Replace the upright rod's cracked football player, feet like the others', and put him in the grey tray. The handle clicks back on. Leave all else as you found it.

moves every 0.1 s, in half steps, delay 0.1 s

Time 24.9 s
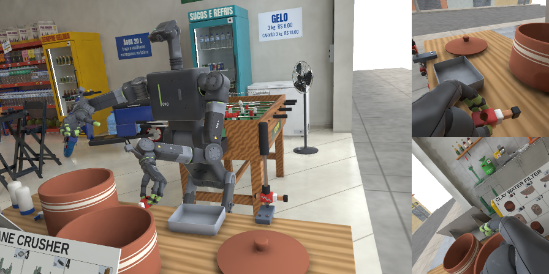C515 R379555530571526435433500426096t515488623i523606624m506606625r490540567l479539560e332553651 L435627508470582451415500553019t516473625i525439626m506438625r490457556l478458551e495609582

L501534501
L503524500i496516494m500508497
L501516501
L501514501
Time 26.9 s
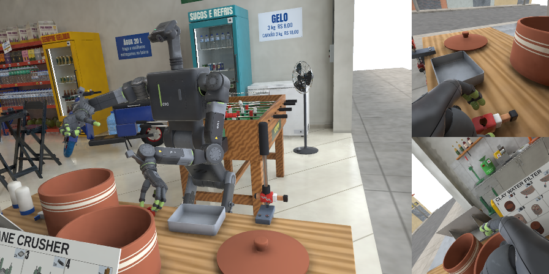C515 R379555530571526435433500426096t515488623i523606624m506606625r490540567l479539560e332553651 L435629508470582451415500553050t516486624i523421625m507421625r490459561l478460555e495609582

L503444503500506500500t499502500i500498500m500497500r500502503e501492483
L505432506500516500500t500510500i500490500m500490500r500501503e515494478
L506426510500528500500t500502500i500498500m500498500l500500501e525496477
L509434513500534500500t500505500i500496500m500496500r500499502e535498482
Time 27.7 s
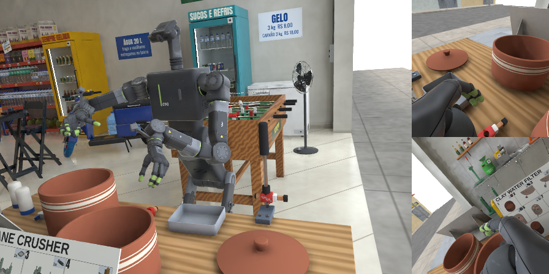C515 R379555530572526435433500426096t515488623i523606624m506606625r490540567l479539560e332553651 L436604512454582465439500579068t515495624i523411626m507411626r490460566l479461560e506607574

L508464512500538500500t500515499m500485500e542492484
L508466512499538501500i500493499e541492482
L508466512500536503500i500496499e538490482
L506466513501536501500
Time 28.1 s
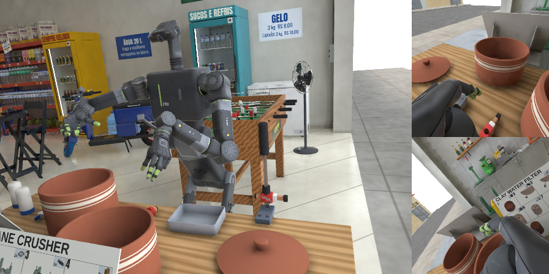C515 R379555530572526435433500426096t515488623i523606624m506606625r490540567l479539560e332553651 L437598515447582477460500592096t515510624i523397625m507395626r490460566l479461560e512606571

L506464513500538500500
L508464515500538500500
L508462515501538501500
L508458515500538503500
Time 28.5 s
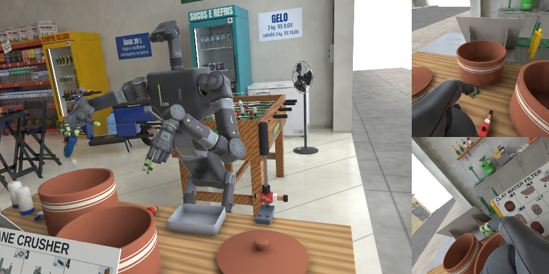C515 R379555530571526435433500426096t515488623i523606624m506606625r490540567l479539560e332553651 L438591518443582492486500599096t515512623i523395625m507394626r490460566l479461560e519603567

L506456516499538501500
L506452519500536500500
L507448520500538500500
L509440525501538501500
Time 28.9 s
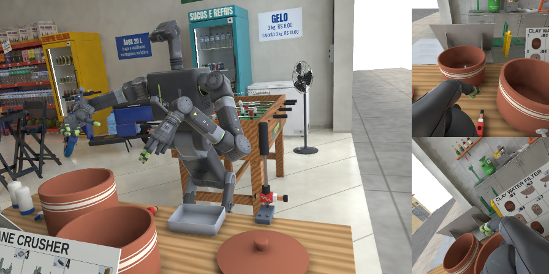C515 R379555530571526435433500426096t515488623i523606624m506606625r490540567l479539560e332553651 L439581523443581510516500599096t515512623i523395625m507393626r490460566l479461560e524597560

L510430529501536501500e505462458
L509418535501532501500
L509406540500528500500
L510400544500518500500e496426439
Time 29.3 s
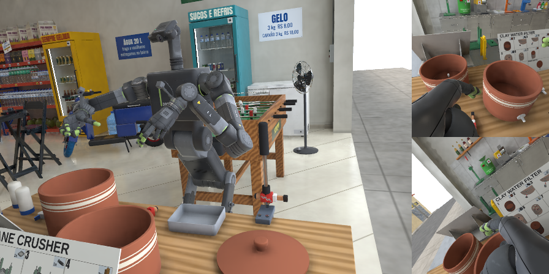C515 R379555530571526435433500426096t515488623i523606624m506606625r490540567l479539560e332553651 L440566530446581524541500591096t515512623i523396625m507393626r490460566l479461560e523588550

L512398546500508500500e519402432
L513402545e531386435
L513408542e530388446
L511426533e525406465
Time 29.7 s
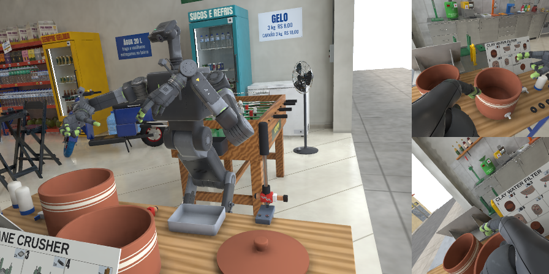C515 R379555530571526435433500426096t515488623i523606624m506606625r490540567l479539560e332553651 L443545539448581526546500589096t515512623i523396625m507393626r490460566l479461560e528565537

L507448523e517432480
L504472513e510466491
hold
hold
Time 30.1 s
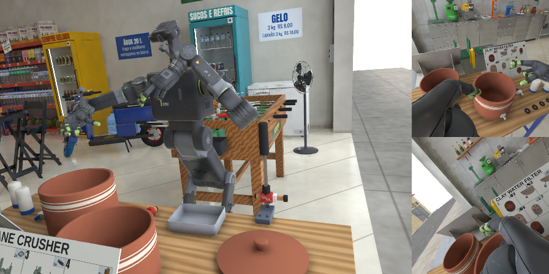C515 R379555530571526435433500426096t515488623i523606624m506606625r490540567l479539560e332553651 L444536543448581527546500589096t515512623i523396625m507393626r490460566l479461560e530556535

L501498501
hold
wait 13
B500502501
B499509504
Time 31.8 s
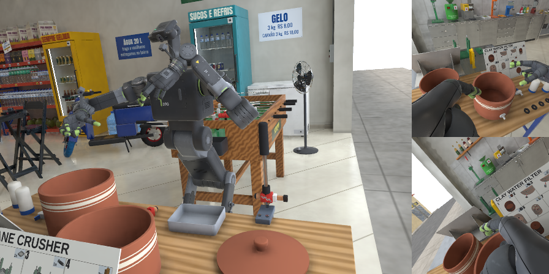C515 R379555530571526435433500426096t515488623i523606624m506606625r490540567l479539560e332553651 L444536543448581527546500589096t515512623i523396625m507393626r490460566l479461560e530556535

B498519510
B497528516
B496537521
B495546525
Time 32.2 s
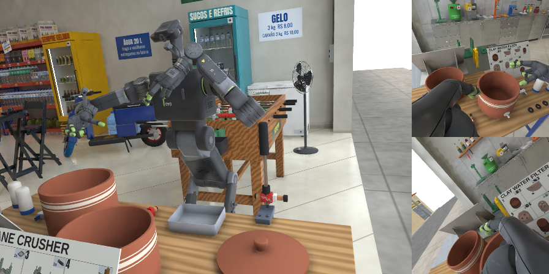C515 R391555524574526438435500424096t515488623i523606624m506606625r490540567l479539560e342553641 L455536540447581525543500590096t515512623i523396625m507393626r490460566l479461560e546556534

B494553528
B493557531
B493561534
B492564535
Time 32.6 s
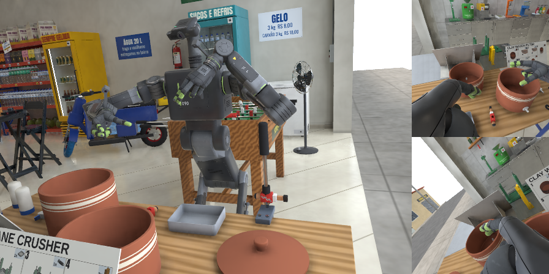C515 R424555511579526444442500418096t515488623i523606624m506606625r490540567l479539560e365553623 L486536531445581520535500594096t515512623i523396625m507393626r490460566l479461560e578556534

B492565536
B492565536
B492562534
B493560532
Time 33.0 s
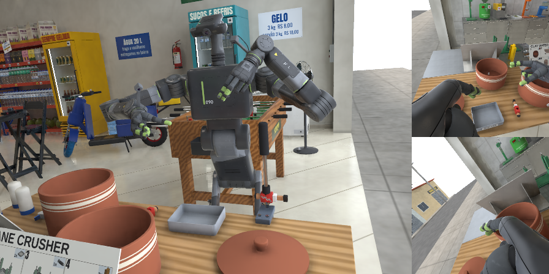C515 R465555498584526453451500413096t515488623i523606624m506606625r490540567l479539560e394553604 L525536526443581514524500597096t515512623i523396625m507393626r490460566l479461560e615556538

B494554529
B494548527
B495539522
B497531517
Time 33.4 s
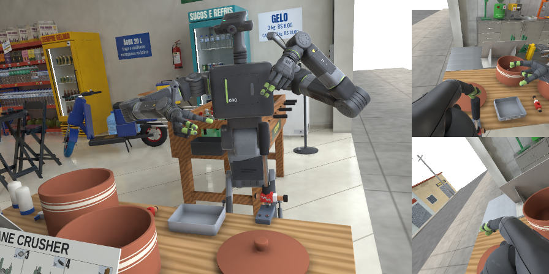C515 R496555492588526460458500409096t515488623i523606624m506606625r490540567l479539560e413553594 L553536524442581510517500599096t515512623i523395625m507393626r490460566l479461560e637556542

B498523512
B499514508
hold
hold
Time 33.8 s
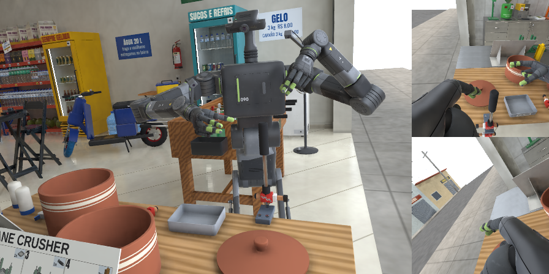C515 R512555490589526463462500408096t515488623i523606624m506606625r490540567l479539560e425553588 L568536524442581507513500599096t515512623i523396625m507393626r490460566l479461560e651556546

hold
hold
hold
hold
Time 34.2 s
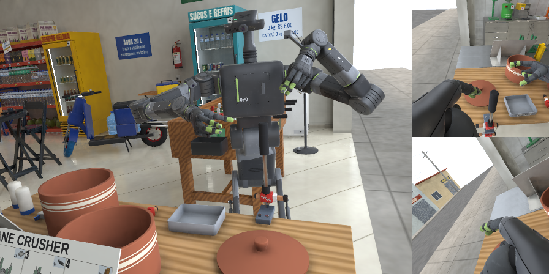C515 R510555490589526463462500408096t515488623i523606624m506606625r490540567l479539560e425553588 L566536524442581507513500599096t515512623i523396625m507393626r490460566l479461560e651556546

hold
hold
hold
hold
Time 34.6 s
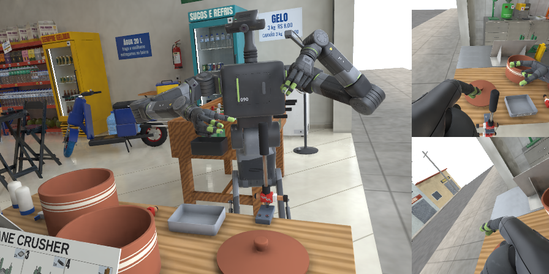C515 R511555490589526463462500408096t515488623i523606624m506606625r490540567l479539560e425553588 L567536524442581507513500599096t515512623i523396625m507393626r490460566l479461560e651556546

hold
hold
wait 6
R494510511503500506500 L498510491500494500500
R485524522505500514500 L493522480500486500500
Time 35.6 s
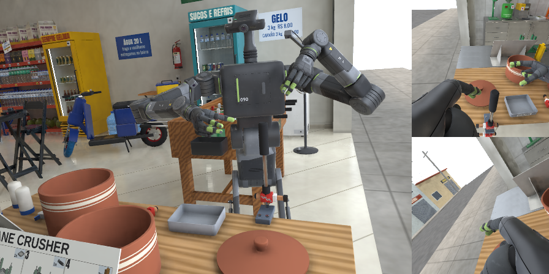C515 R511555490589526463462500408096t515488623i523606624m506606625r490540567l479539560e424552588 L567536524442581507512500599096t515512623i523396625m507393626r490460566l479461560e651557546

R474538531509500522500 L485538468500478500500
R468548539511500528500 L481546458499472501500
R465554545512500532500 L479552452499468501500
R466556546514498533500 L480554451500466500500
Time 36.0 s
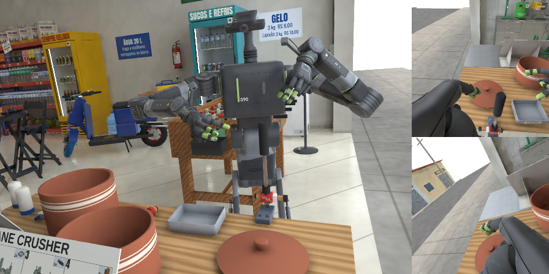C515 R505565497583543465462500408096t515488623i523606624m506606625r490540567l479539560e421548595 L563545516441581497496500600096t515512623i523396625m507393626r490460566l479461560e647561546

R466556546514498533500 L481552452500468500500
R466556543514498533500 L484546455499472501500
R468556542512498532500 L486538467499478501500
R472550538513498529500 L491524478500484500500
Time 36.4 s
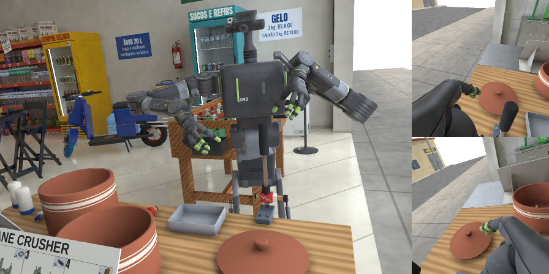C515 R497579506570565471463500407096t515488623i523606624m506606625r490540567l479539560e418545601 L559556505443581485474500597096t515512623i523396625m507393626r490460566l479461560e642566545

R478540533510500523500 L496512490499490499500
R486526523506500516500
R495514512502500509500
hold
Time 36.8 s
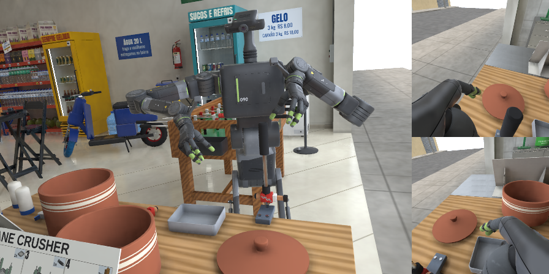C515 R492587512560576476463500407096t515488623i523606624m506606625r490540567l479539560e417544604 L558558503444581481469500595096t515512623i523396625m507393626r490460566l479461560e640567544

hold
hold
hold
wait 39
L489518499
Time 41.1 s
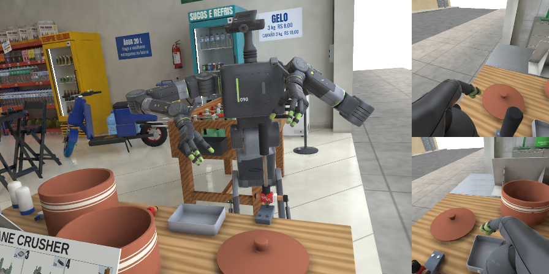C515 R492587512560576476463500407096t515488623i523606624m506606625r490540567l479539560e417544604 L558558503444581481469500595096t515512623i523396625m507393626r490460566l479461560e640567544

L473540500501498501500t500496502i500503501m500503500
L458562498t500494502i500501501m500501500
L449572494500498500500t500488503i500503501m499504500r500500499l500500499
L452570492t500497501i500503500m500504500r500500501l501500500
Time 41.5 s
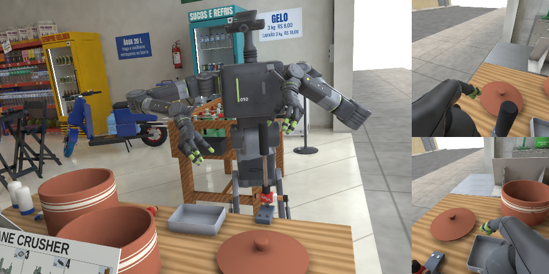C515 R492587512560577476463500407096t515488623i523606624m506606625r490540567l479539560e417544604 L553566502444581481468500595096t515509624i523398625m507395626r490460566l479461560e637571545

L461556492t500495500i500509500m500509500e476524506
L472542493t500494499i500510500m500511500r500500501e484514503
L482528495t500500499i500503500m500504500
L492514497t500500499i500503500m500504500
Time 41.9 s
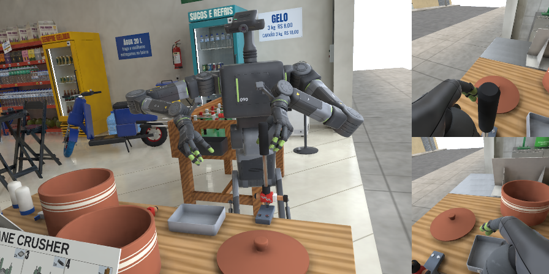C515 R492587512560576476463500407096t515488623i523606624m506606625r490540567l479539560e417544603 L543579500444581481467500595077t515499625i523408626m506406626r490460566l479461560e631577546

L497506500t500498500i500503500m500505500
L501500501t500496500i500503500m500505500
Lt500496500i500503500m500505500
Lt500497500i500503500m500505500
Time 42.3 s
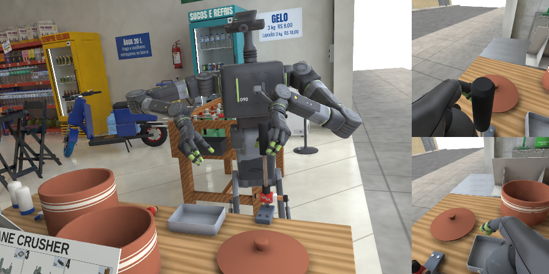C515 R492587512560576476463500407096t515488623i523606624m506606625r490540567l479539560e417544604 L542581500444581481467500594072t515498625i523410626m506410626r490460566l479461560e630578546

Lt500497500m500505500
Lt500497500i501503500m500505500
Lt500497500i501503500m500505500
Lt500497500i500503500m500505500
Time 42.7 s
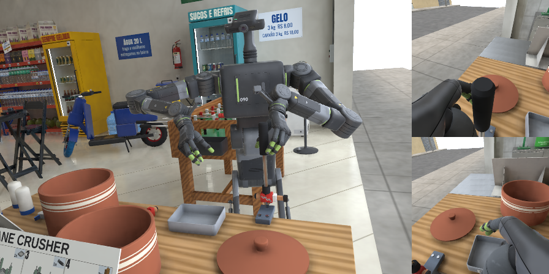C515 R492587512560576476463500407096t515488623i523606624m506606625r490540567l479539560e417544604 L542581500444581481467500595064t515494625i524414626m506416626r490460566l479461560e631578546

Lt500497500i500504500m500505500
Lt500496500i500504500m500505500
Li500504500m500506500
Lt500496500i500504500m500506500
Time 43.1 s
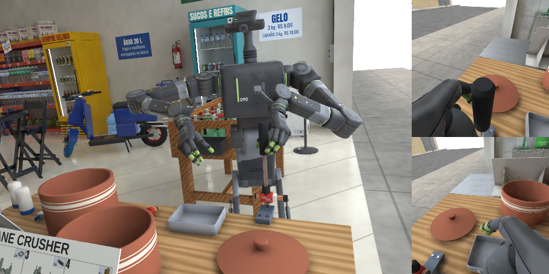C515 R492587512560576476463500407096t515488623i523606624m506606625r490540567l479539560e417544604 L542581500444581481467500595054t515490625i524418626m506423626r490460566l479461560e631578546

Lt500496500i500505500m500506500
Lt500496500i500506500m500506500
Lt500496500i500506500m500506500
Lt500495500i500506500m500506500
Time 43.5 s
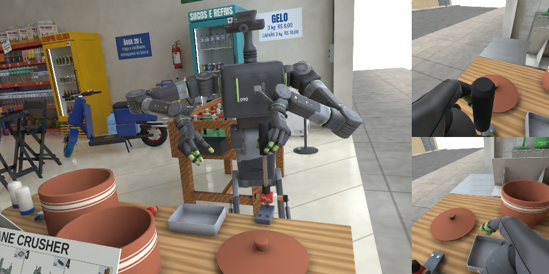C515 R492587512560576476463500407096t515488623i523606624m506606625r490540567l479539560e417544604 L542581500444581481467500594043t515486625i524425626m506430626r490460566l479461560e631578546

Lt500495500i500507500m500501500
Lt500495500i500507500m500500499
Lt500494500i500507500
Lt500494500i500507500
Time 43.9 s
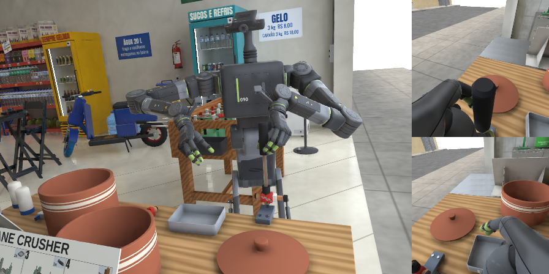C515 R492587512560576476463500407096t515488623i523606624m506606625r490540567l479539560e417544604 L542581499444581481467500594033t515480625i524433626m506431626r490460566l479461560e631578546

Lt500494500
Lt500494500i500502499
Lt500496499i499505498m500502499
L503494503t501486496i498511497m500507498r500500498l500500498
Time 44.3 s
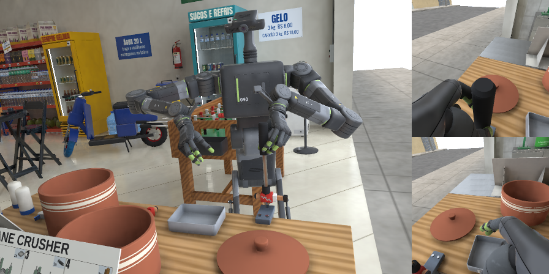C515 R492587512560576476463500407096t515488623i523606624m506606625r490540567l479539560e417544604 L542581499444581481467500594027t515475625i524435626m506431625r490460566l479461560e631578546

L501488501t502475492i497517495m499512496r500500497
L501484501t502471489i497519493m499514494r500500497l500500497
L503480503m500513495r500500497
R501496504 L504474504t503470489i498519493m500513495r500500497l501500497
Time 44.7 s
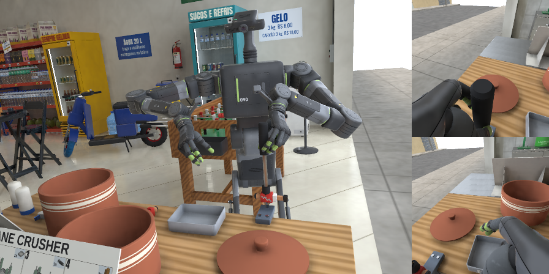C515 R492587512560576476463500407096t515488623i523606624m506606625r490540567l479539560e417544604 L542580499444581481467499594022t515473624i524437626m506434625r490460563l479461557e630578546

L504470504r500500497
L504476502r500500497l500499498
L504474502t504472490r500500497l500500498
L505478503
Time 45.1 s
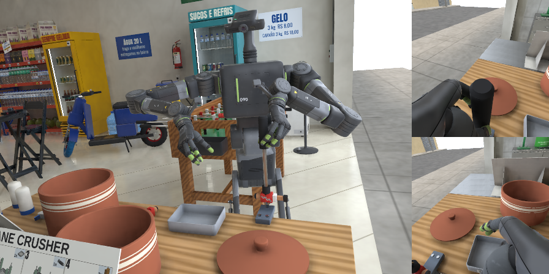C515 R491587512560576476463500407096t515488623i523606624m506606625r490540567l479539560e417544604 L542574499444581481467500595021t514472624i526438626m506433625r491460559l479460554e629575544

Lt505472490i495517494r500499498l500499498
hold
hold
L504476502t505475491i497516494m500512495r499499499l500499499
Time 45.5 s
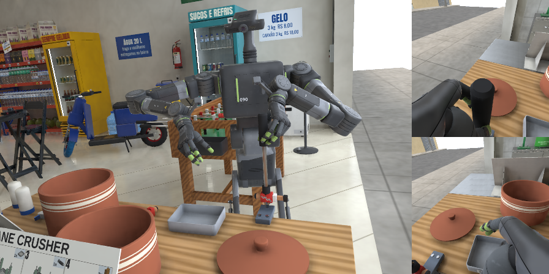C515 R491587512560576476463500407096t515488623i523606624m506606625r490540567l479539560e417544604 L542573499444581481467500595022t514472624i524437626m506433625r491459557l479459552e629575544

L504452502t504478493i498515495m500511496
L504432504t504480494m500510496r499499499e486462475
L503430503t503481495i498514496m500509497r500498499e483458475
L503438500t503482495i497513496e483462478
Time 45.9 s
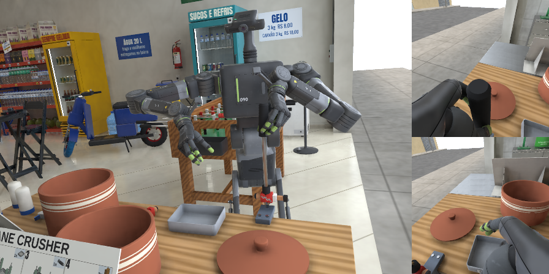C515 R492587512560576476463500407096t515488623i523606624m506606625r490540567l479539560e417544604 L542561500444581481467500594022t515473624i525438626m507433625r490458556l478458551e626568539

R506498500t500502501i500498501m500498500e500494494 L506452500t503482495i497512496m499508497
R521504497501500501500t500505501i500496501r500500499l500500499 L523470493t504482495i498511496
R544508493t500502501i500495501l500500499 L545486481t504483495
R569518487501498504500t500504501m500495500l501500500 L570494470m500507497
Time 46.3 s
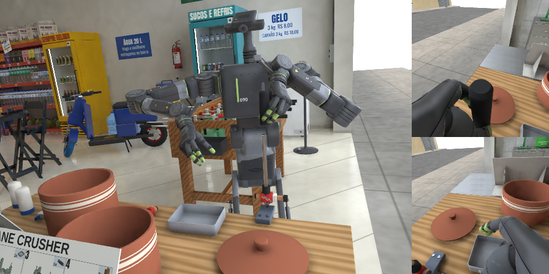C515 R495589512559577476463500407096t515491624i523601625m506605625r490540566l479539559e419545599 L546555498444581481467500595022t515473624i525438626m506434625r490457556l478458551e628564538

R586522482501498507500t500507501m500497500l501500500 L586496461m500507498
R596526481504500507500t500504500i501498500 L594494459m500506498
R596526481503500506500t500504500i501495500m500495500e557536411 L594494459t503483496e572492532
R593526481503498506500t500503500m500490500e561532419 L593492460
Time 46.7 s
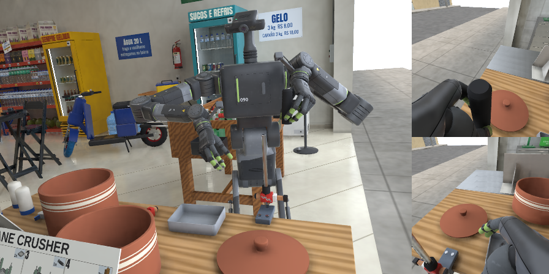C515 R514594507556580478464500407087t515497624i524598626m506600625r490540566l479539559e428553582 L565554489444581481467500595022t515474624i525438626m506434625r490457556l478458551e642564544

R585524484500498506500t500505500i500496500m500489500e561528430 L586492464
R566518490501500504500i500496500m500495500 L567494473
R546510494t500504500i500495500m500497500 L545494481
R521506497t500503500i500496500 L522496491
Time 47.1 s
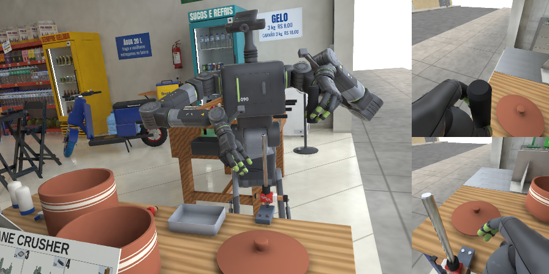C515 R529599504554582480464500407075t515502625i524592626m506591625r490540566l479539559e439558570 L580553482444581481468500595022t515474624i525438626m506434625r490457556l478458551e651563549

Rt500504500i500499500m500497500 L504498499499498499500
Rt500501500i500499500m500499500
Rt500503500i500498500m500498500
R500496503t499500500i500499500m500501500 L500496503
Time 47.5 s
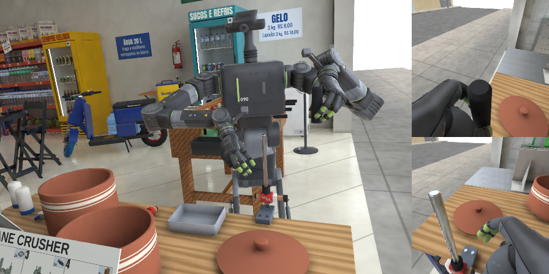C515 R529599504554582480464500407069t516505625i524590625m506589625r490540566l479539559e440558569 L580553482445581480467500594022t515474624i525438626m506434625r490457556l478458551e652563549

hold
Rt500499500
L498496504
hold
hold
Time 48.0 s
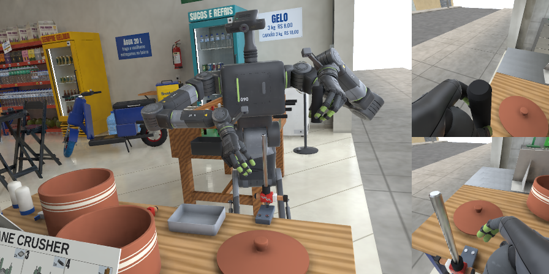C515 R530599504554582480464500407070t515505625i524589626m506589625r490540566l479539559e440558569 L580553482445581480467500594022t515474624i525438626m506434625r490457556l478458551e652563549

hold
R511516498
R524534494t500504500i500498500m500498500
R535550491t500501500
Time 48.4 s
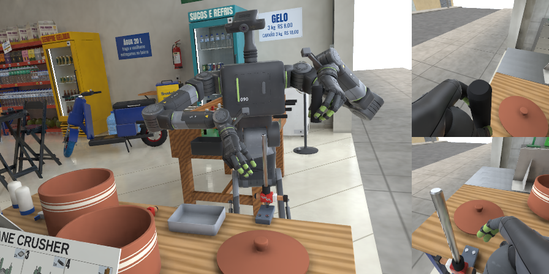C515 R532602503554582480464500407069t515505625i524589625m506589625r490540566l479539559e442561568 L580553482445581480467500594022t515474624i525438626m506434625r490457556l478458551e652563549

R540556488499502501500t500503500e542534478
R539554489t500507500i500496500m500496500r500501498l500500498
R533544492t500504500i500496500m500495500r500500501l500500501
R522532494t500508500i500491500m500490500r500500501l500500501
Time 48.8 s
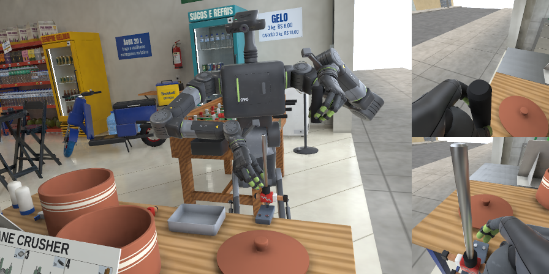C515 R540614501553582479464500407059t515511625i524585625m506585625r490540565l479539558e451568565 L580553482445581480467500594022t515474624i525438626m506434625r490457556l478458551e651563549

R516522497t500503500i500495500m500495500
R507512499t500503500i500495500m500495500
R503506500t500503500i500495500m500495500
Ri500495500
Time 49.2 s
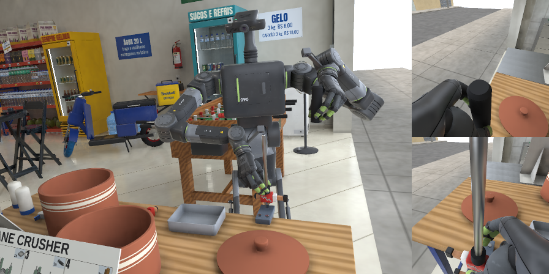C515 R542617500553582479464500407047t515515625i524578626m506577625r490540566l479539560e453570564 L580553482445581480467500594022t515474624i525438626m506434625r490457556l478458551e651563549

Rt500504500i500495500m500495500
Rt500504500i500494500m500495500
Rt500504500i500494500m500495500
Rt500505500i500494500m500495500
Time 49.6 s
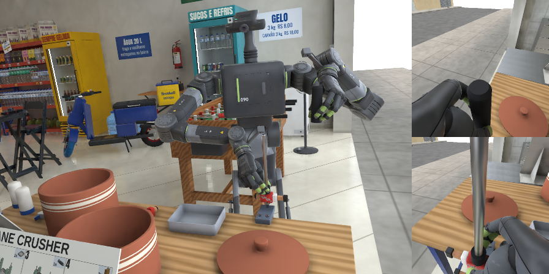C515 R542617500553582479464499407036t515520625i524570626m506571625r490540566l479539560e453570564 L580553482445581480467500594022t515474624i525438626m506434625r490457556l478458551e651563549

Rt500505500i500494500m500495500
Rt500505500i500494500m500495500
Rt500505500i500494500m500495500
Rt499505500i500499500m501500500
